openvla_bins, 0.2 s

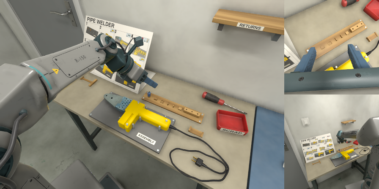R 26 -56 598, 63 33 70, 50 51 -70, 66. Camera 567, -3 -67 -74

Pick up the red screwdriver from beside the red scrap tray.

154 111 142 135 153 147 152
